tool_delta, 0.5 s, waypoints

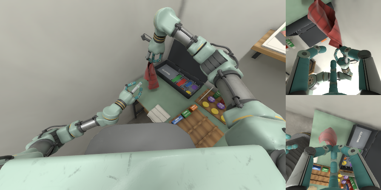R 64 402 529, -10 98 18, 90 2 44, 0, tips 0 -11 144, 6 2 142, -4 4 142. L -27 476 388, 55 3 83, -83 3 55, 44, tips 0 30 147, 26 -15 146, -26 -15 146. Base. Head -3 56. Camera 1492, 0 83 55, 100 0 0

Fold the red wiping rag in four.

R517497490497500514518t500522486i476487481m522485480 L500500500500500500501t500500500i500500500m500500500 B500500500
